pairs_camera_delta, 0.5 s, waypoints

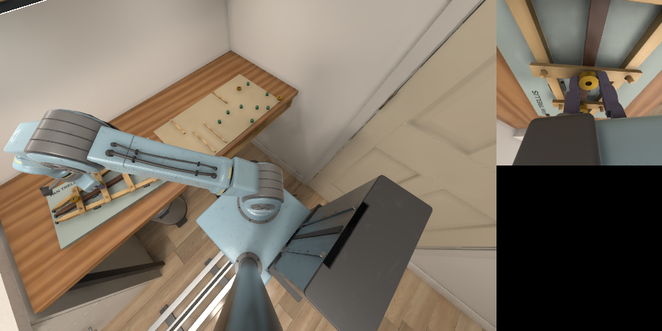R -595 66 646, 0 44 90, 83 50 -24, 25. Base. Camera 1546, 0 -44 -90

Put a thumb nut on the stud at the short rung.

position x=+7 y=-5 z=+1 rotation rx=-0.1 ry=+20.8 rz=+42.3 grip=-25 | base forward=+0 left=+0 turn_left=+0.0
